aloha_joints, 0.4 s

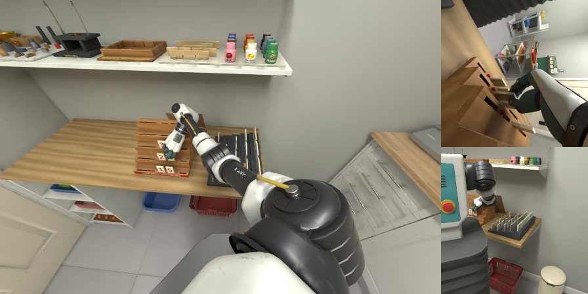R joints 51 16 50 62 -108 -139, 585 -225 116, 43 40 -81, -65 76 2, 1, tips 15 39 124, 23 55 125, 6 56 125, -10 42 56, -22 42 51. Torso joints 441. Base. Head -45 46. Camera 51 -61 686, 49 -49 -72, -70 -71 0
[0.888, 0.278, 0.877, 1.089, -1.886, -2.419, 0.02, 0.015, 0.039, 0.124, 0.023, 0.055, 0.125, 0.006, 0.056, 0.125, -0.010, 0.042, 0.056, -0.022, 0.042, 0.051, 0.441, 0.000, 0.000, 0.000, -0.781, 0.798]

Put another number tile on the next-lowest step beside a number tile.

[0.887, 0.277, 0.864, 1.084, -1.877, -2.433, 0.00, 0.018, 0.050, 0.120, 0.022, 0.048, 0.123, 0.006, 0.050, 0.122, -0.010, 0.043, 0.056, -0.021, 0.042, 0.051, 0.441, 0.000, 0.000, 0.000, -0.779, 0.798]
